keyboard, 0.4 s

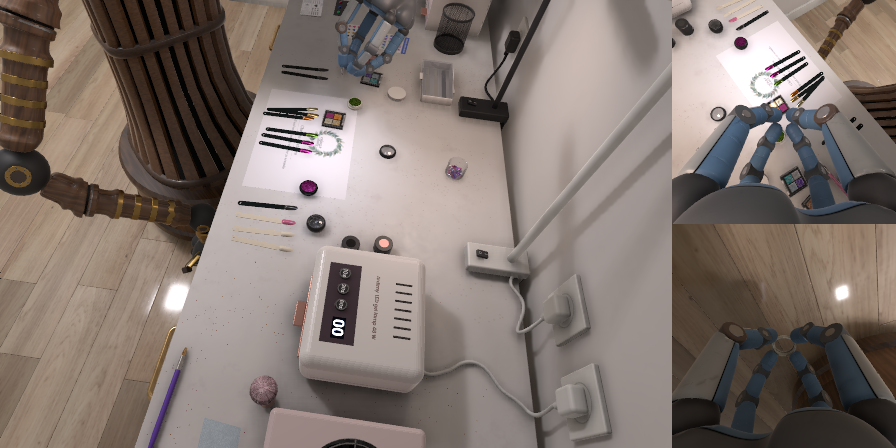R -302 1284 654, 0 100 0, -23 0 97, 33, tips 0 -26 178, 26 0 178, 0 27 178, -27 0 178. L 72 570 773, -48 76 -43, -86 -49 9, 15, tips 0 17 179, 17 0 179, 0 -17 179, -17 0 179. Camera 1442, 6 84 54, 100 -7 0

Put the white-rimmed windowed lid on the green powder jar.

R> a30 r39 s38 e7 x15
